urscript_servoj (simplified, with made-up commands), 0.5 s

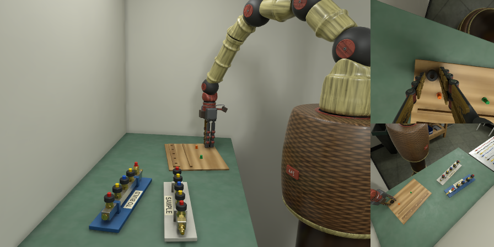R joints 71 50 32 64 0 34 -72, 252 -629 872, 0 1 -100, -2 100 1, 37. Torso joints 410. Base. Camera 771 769 1333, -27 -93 -24, -96 27 3
servoj([1.2327, 0.8781, 0.5589, 1.1119, 0.0024, 0.5984, -1.2529])
rq_move(183)
set_torso([0.410])
set_base([0.000, 0.000, 0.0000])

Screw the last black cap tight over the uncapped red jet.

servoj([1.2335, 0.8772, 0.5595, 1.1129, 0.0025, 0.5975, -1.2537])
rq_move(210)
set_base([0.000, 0.000, -0.0001])
